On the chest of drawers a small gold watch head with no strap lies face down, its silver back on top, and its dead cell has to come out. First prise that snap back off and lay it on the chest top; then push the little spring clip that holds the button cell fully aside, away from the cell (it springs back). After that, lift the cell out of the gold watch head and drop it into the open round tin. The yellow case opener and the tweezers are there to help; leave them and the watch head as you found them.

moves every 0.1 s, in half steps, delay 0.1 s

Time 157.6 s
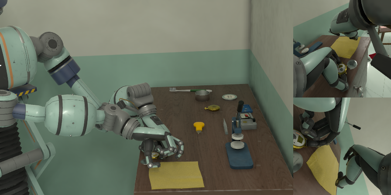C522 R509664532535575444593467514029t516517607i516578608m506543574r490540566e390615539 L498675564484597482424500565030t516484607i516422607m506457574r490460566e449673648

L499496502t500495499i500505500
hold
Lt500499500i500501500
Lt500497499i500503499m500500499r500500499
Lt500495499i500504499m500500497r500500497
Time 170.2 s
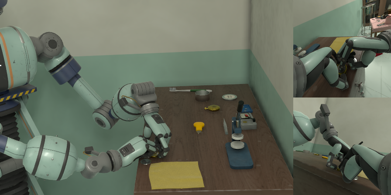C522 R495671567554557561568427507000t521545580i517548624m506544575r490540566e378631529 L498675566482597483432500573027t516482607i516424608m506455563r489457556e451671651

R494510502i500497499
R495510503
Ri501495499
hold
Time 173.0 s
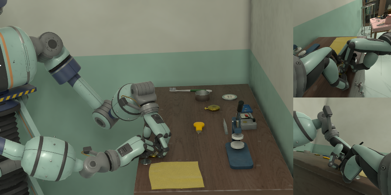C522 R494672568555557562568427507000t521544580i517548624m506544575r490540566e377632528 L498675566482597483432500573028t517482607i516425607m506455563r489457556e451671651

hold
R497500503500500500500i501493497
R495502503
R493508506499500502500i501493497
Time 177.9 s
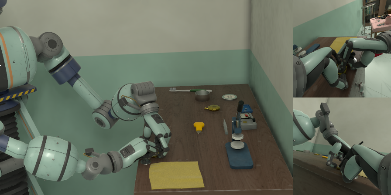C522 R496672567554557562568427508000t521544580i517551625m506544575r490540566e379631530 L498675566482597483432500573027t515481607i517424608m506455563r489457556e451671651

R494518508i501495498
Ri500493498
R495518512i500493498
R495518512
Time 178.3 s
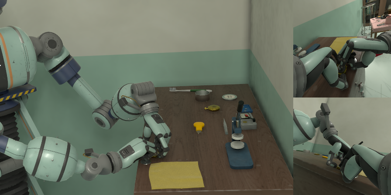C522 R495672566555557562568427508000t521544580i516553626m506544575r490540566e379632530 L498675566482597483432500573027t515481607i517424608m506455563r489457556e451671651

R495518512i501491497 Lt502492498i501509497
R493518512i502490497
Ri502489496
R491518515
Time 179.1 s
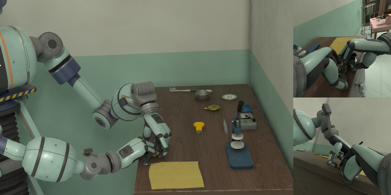C522 R495673567555557561568427507000t521544580i516555626m506544575r490540566e378632529 L498675566482597484432500573027t515481607i517424608m506455563r489457556e451671651

Ri503482493
Ri504481493
R494518510i504480492
R494516510i504479492
R494516508i504479491
R491514506i504480492
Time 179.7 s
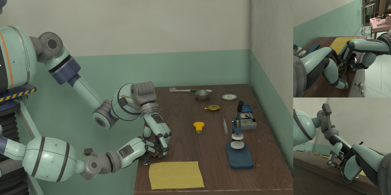C522 R495672567555557561568427507000t521544580i516553626m506544575r490540566e378632529 L498675566482597484432500573028t515482607i517424607m506455563r489457556e451671651

R491514504i504479491
R490514503i504480491
R490512503i504479491
hold
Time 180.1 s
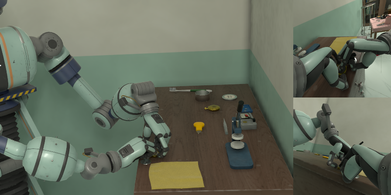C522 R495672567555557561568427508000t521544580i516552626m506544575r490540566e378632529 L498675566482597484432500573028t516482607i517424607m506455563r489457556e451671651

R490514501i505477490
Ri504479491
Ri505477490
R490514503
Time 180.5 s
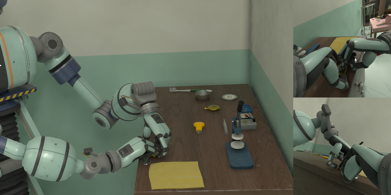C522 R495672567555557562568427508000t521544580i517550625m506544575r490540566e378632529 L498675566482597483432500573028t517482607i517425607m506455563r489457556e451671651

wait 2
R491516504
hold
R489516507
hold
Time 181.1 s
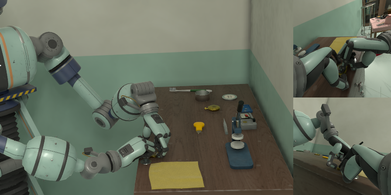C522 R495672567555557561568427508000t521544580i517548625m506544575r490540566e378631529 L498675566482597484432500573028t517482607i517425607m506455563r489457556e451671651

R488514509
hold
R488516511 Lt501490497i500507498
R488516511
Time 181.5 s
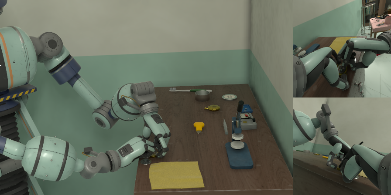C522 R495672567555557561568427507000t521544580i517548624m506544575r490540566e378631528 L497675566482597484432500573028t517483608i517425607m506455563r489457556e451671651

R487516512
Ri504481491
R488516511
Ri504483491
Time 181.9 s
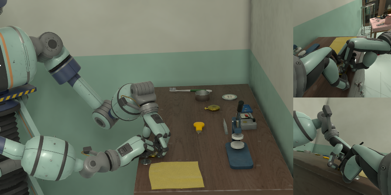C522 R494671568554557562568427508000t521544580i518545624m506544575r490540566e377632528 L497675566482597484432500574028t518483608i516425607m506455563r489457556e451671651

hold
Ri503484492
R497500503500500500500
R495506503i503485492
R495512505499500502500
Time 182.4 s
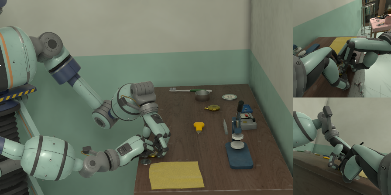C522 R494671568555557562567427508000t521544580i519541622m506544575r490540566e377631527 L497675566482597483432500573028t519482608i516425607m506455563r489457556e451671651

R493512506 Lt498490497
R495508503i502491496
R497502503i502492496
R496496501i502493496
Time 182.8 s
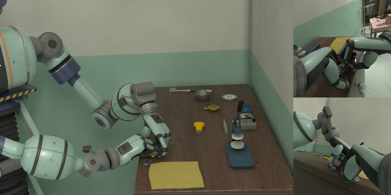C522 R494671568554557561568427508000t521544580i518541622m506544575r490540566e377631527 L497675566482597483432500573028t519482608i516425607m506455563r489457556e451671651

R494488500i502490495
R489482497i502492496
R478476485i501497498
R461474471498502501500i499503501
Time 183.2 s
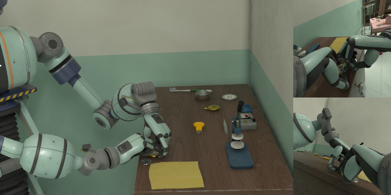C522 R493669567554558561569428508000t521543580i519538620m506544575r490540566e376630525 L498675566482597483432500573028t517482607i516425608m506455563r489457556e451671651

R439470458495506503500i499506503
R422466454493512506500i499507503
R411462453490518509500i499504502
R406462458487520512500i500502501
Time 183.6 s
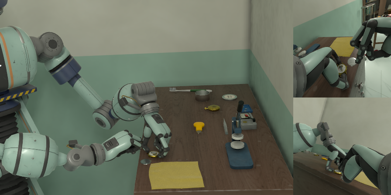C522 R481662557556562555571430507000t521544580i518544623m506544575r490540566e358626508 L498675566482597483432500573028t517482607i516424608m506455563r489457556e451671651

R405462461485522512500
R405464463486522510500i500502501
R405466463487522512500
R407464462485522512500i499501500
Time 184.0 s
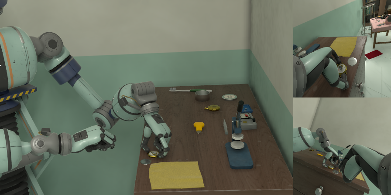C522 R464655548558570540576435502000t521544580i518547624m506544575r490540566e340631502 L498675566482597483432500573028t517482607i516424608m506455563r489457556e451671651

R409464462485522512500
R414466465486520510500
R423470468488518509500e440464483
R435474474490516509500e453462486
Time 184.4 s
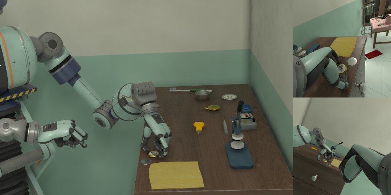C522 R445648539558578523581441496000t521544580i518546624m506544575r490540566e321630498 L498675566482597483432500573028t517482607i516424608m506455563r489457556e451671651

R451480478491512506500e464470491
R463486485493508506500e478480495
R479490491
R492496500
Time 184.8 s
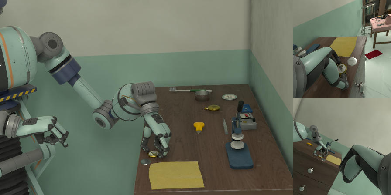C522 R434644533555582512583445492000t521544580i518546624m506544575r490540566e310624496 L498675566482597483432500573027t517482607i516424608m506455563r489457556e451671651

hold
hold
hold
Lt499491497
hold
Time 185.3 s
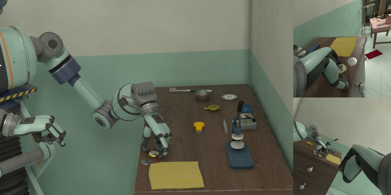C522 R433644533555583512583446492000t521544580i518546624m506544575r490540566e310624496 L498675566482597483432500573027t517482607i516424608m506455563r489457556e451671651

R499500502
hold
hold
R499500502 L503484503500494500500
L507470504500486500500
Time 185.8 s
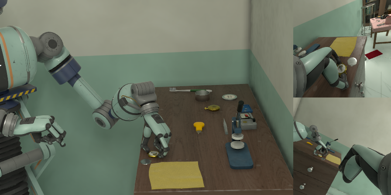C522 R433644533555583512583445492000t521544580i518546624m506544575r490540566e310624496 L498675566482597483432500573027t516481607i516424608m506455563r489457556e451671651

L512472505500476500500
L516484506500470500500
L519492508500466500500
L519492508499466498500
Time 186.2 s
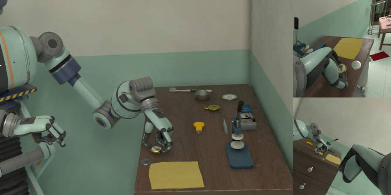C522 R433644533555583512583446492000t521544580i518546624m506544575r490540566e310624496 L501670567485597481420500560027t516481607i516424608m506455563r489457556e451671649

L517494508499466498500
L519494508500466500500
L519494508500466500500
L519494508500466500500
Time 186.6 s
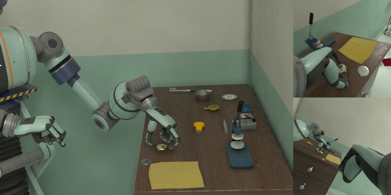C522 R433644533555583512583446492000t521544580i518546624m506544575r490540566e310624496 L505669568490597478409500541027t516481607i516424608m506455563r489457556e450671646

L519494508499466498500
L519492508501464498500
L517494508502466499500
L519492508500466500500
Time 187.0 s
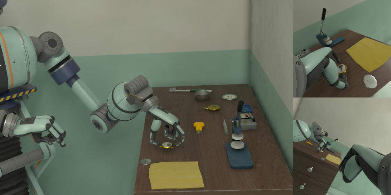C522 R433644533555583512583446492000t521544580i518546624m506544575r490540566e310624496 L510669569496597476402500517027t516481607i516424608m506455563r489457556e450671642

L519494508500466500500
L519494508499466498500
L520494505499466498500
L522496507500466500500
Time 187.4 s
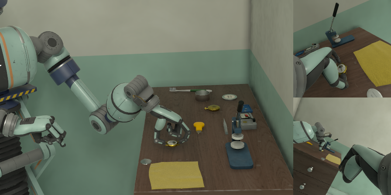C522 R433644533555583512583446492000t521544580i518546624m506544575r490540566e310624496 L514668570502597476400500493027t516481607i516424608m506455563r489457556e449670637

L524498506500466500500
L526498505502466499500
L528500505502466499500
L530500504499464498500
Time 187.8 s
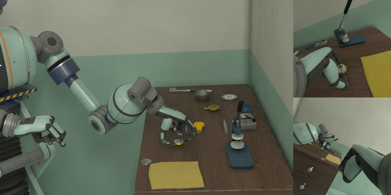C522 R433644533555583512583446492000t521544580i518546624m506544575r490540566e310624496 L520668571507597477405500469027t516481607i516424608m506455563r489457556e450667631

L532502504499464498500
L532500504499466498500
L532500504500466500500
L530500504500466500500
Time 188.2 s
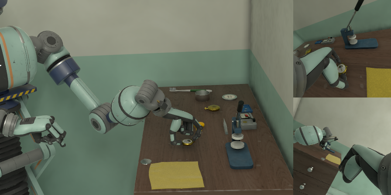C522 R433644533555583512583446492000t521544580i518546624m506544575r490540566e310624496 L527668571513597480416500446027t516481607i516424608m506455563r489457556e452663625

L530500504499466498500
L532502504499466498500
L532502504500466500500
L532500504500466500500
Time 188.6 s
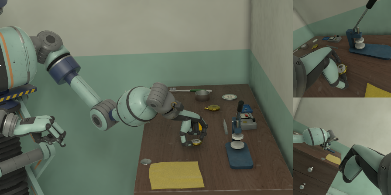C522 R433644533555583512583446492000t521544580i518546624m506544575r490540566e310624496 L535669572518597484434500425027t516481607i516424608m506455563r489457556e455654616

L531500506499466498500
L529500507501466498500
L527500507502468499500
L522498507500472500500
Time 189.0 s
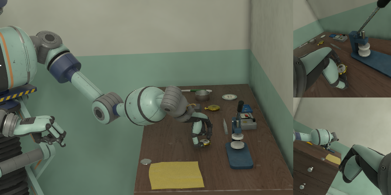C522 R433644533555583512583446492000t521544580i518546624m506544575r490540566e310624496 L541670573521597489452500412027t516481607i516424608m506455563r489457556e458647611

L519498508499476498500
L513500509499480498500
L503506510500488500500
L494512510
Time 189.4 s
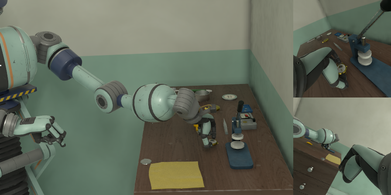C522 R433644533555583512583446492000t521544580i518546624m506544575r490540566e310624496 L547671573523597493470500405027t516481607i516424608m506455563r489457556e462633606

L492510508
hold
hold
hold
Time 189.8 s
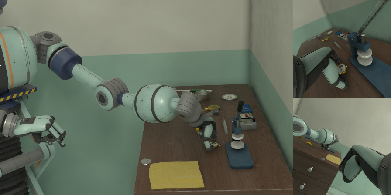C522 R433644533555583512583446492000t521544580i518546624m506544575r490540566e310624496 L547673573523597493470500404027t516481607i516424608m506455563r489457556e462633606

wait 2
L492498508
L492500508
L492500508
L490500509
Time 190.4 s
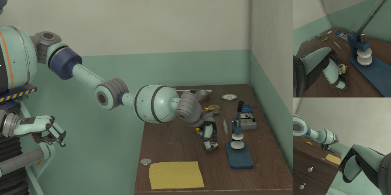C522 R433644533555583512583446492000t521544580i518546624m506544575r490540566e310624496 L547674573523597493470501404027t516481607i516424608m506455563r489457556e462633606

L490502509
L490502509
L490502509
L490500509
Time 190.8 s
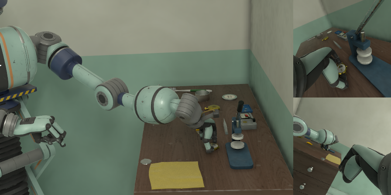C522 R433644533555583512583446492000t521544580i518546624m506544575r490540566e310624496 L547675573523597493470500404027t516481607i516424608m506455563r489457556e462633606

L490502509
hold
L490502511500498500500
L490496509500500500500
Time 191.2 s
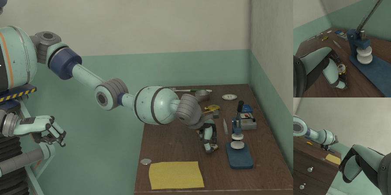C522 R433644533555583512583445492000t521544580i518546624m506544575r490540566e310624496 L547675573523597493470501404027t516481607i516424608m506455563r489457556e462633606

hold
hold
hold
hold
hold
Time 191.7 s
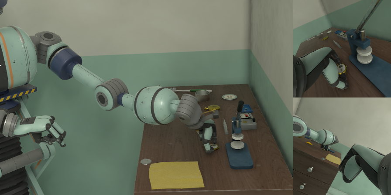C522 R433644533555583512583446492000t521544580i518546624m506544575r490540566e310624496 L547675573523597494470501404027t516481607i516424608m506455563r489457556e462633606

L492496510t500496499i501505499
Lt500499500i500501500
Lt500501500i500499500
Lt499501500
Lt500501500i500498500
Lt500502501m500501504r500502504
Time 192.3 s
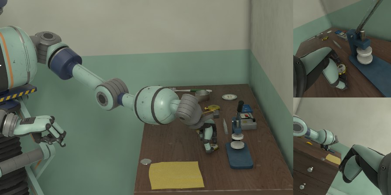C522 R433644533555583512583446492000t521544580i518546624m506544575r490540566e310624496 L547675573523597494470501404028t516482607i516423608m506455563r489457556e462633606

Lm500502507r501503506
Lt500502500m500502507r501502507
Lm500500506r500501505
Lm500500504r500500504
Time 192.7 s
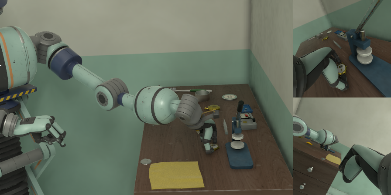C522 R433644533555583512583446492000t521544580i518546624m506544575r490540566e310624496 L547675573523597494470501404030t516484607i516422608m506457571r490460563e462633606

Lm500500503
L490494509
L490490509
L490486509
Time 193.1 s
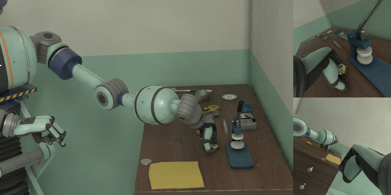C522 R433644533555583512583446492000t521544580i518546624m506544575r490540566e310624496 L547675573523597493470500404030t516484607i516422608m506457574r490460566e462633606

L492482508
L492478508
L492480508
hold
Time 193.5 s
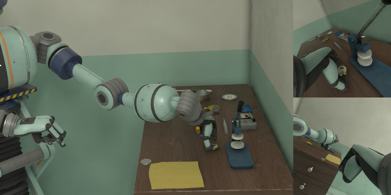C522 R433644533555583512583446492000t521544580i518546624m506544575r490540566e310624496 L547672573523597493470501405030t516484607i516422608m506457574r490460566e462633606

L492494508
hold
hold
L492496508501506502500t500497499i500503499
L494496508503516505500t501493500i501507500
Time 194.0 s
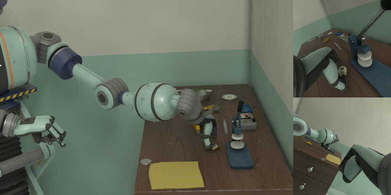C522 R433644533555583512583446492000t521544580i518546624m506544575r490540566e310624496 L547671573523597493470501405030t516484607i516422608m506457574r490460566e462632606

L494496510507524511500t501490500i501509500
L496496509507528513500t501490500i501510500
L496498509505530513500t500501499i500501499
L496498509505530513500t500500499i500502499m500500498r500500498
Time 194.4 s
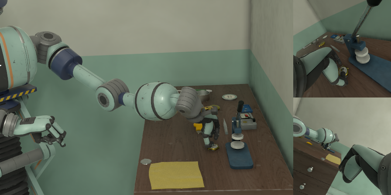C522 R433644533555583512583446492000t521544580i518546624m506544575r490540566e310624496 L547671574513599495451502413015t517474607i517432607m506457574r490460566e463635608

L496496509507526511500t500505500i500503501m500500501r500500501
L496496509507524511500t500499500i500504501m500500501r500500501
L496498507504522509500t500496500
L496498507504518507500
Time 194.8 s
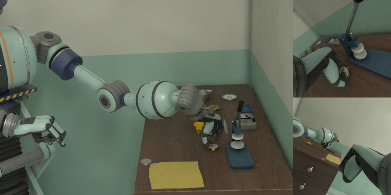C522 R433644533555583512583446492000t521544580i518546624m506544575r490540566e310624496 L547671574505600497438501422015t517476606i517435608m506457574r490460566e463636610

L496498507503514505500t501497500
L496498507503512505500t501499499i501504498m500500499r500500499
L495502505501510504500t500501500i500501500m500499500r500501500
L495506505t500501500r500501500
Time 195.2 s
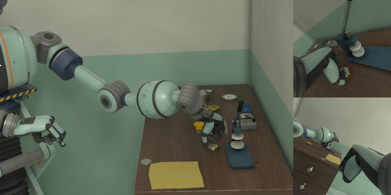C522 R433644533555583512583446492000t521544580i518546624m506544575r490540566e310624496 L547671575501600500430500429010t518472606i518437607m506457574r490460566e464637611

Lt500499501i500498501m500500501
L493500506500500500500i500499500r500499500
hold
hold
